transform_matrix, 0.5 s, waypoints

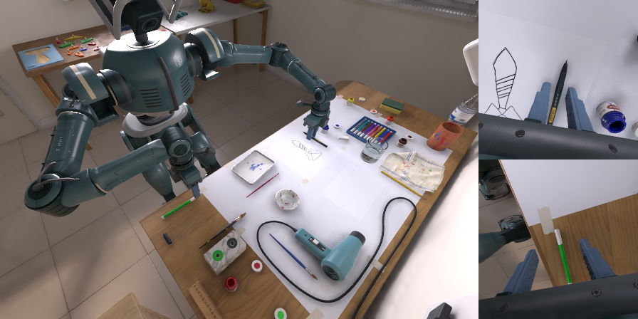R 378 -113 74, 0 2 -100, 100 -7 0, 61. L 461 455 14, 0 0 -100, 1 100 0, 24. Base. Camera 788 -262 674, -50 44 -75, 66 75 0
right matrix: 0.075 0.997 0.001 0.378 0.997 -0.075 0.016 -0.113 0.016 0.000 -1.000 0.074; gripper: 0.061
left matrix: -1.000 0.010 0.000 0.461 0.010 1.000 -0.004 0.455 0.000 -0.004 -1.000 0.014; gripper: 0.024
base: 0.000 0.000 0.000

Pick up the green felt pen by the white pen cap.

right matrix: 0.075 0.997 0.004 0.376 0.997 -0.075 0.016 -0.115 0.016 0.003 -1.000 0.009; gripper: 0.026
left matrix: -1.000 0.011 -0.001 0.461 0.011 1.000 -0.004 0.455 0.001 -0.004 -1.000 0.013
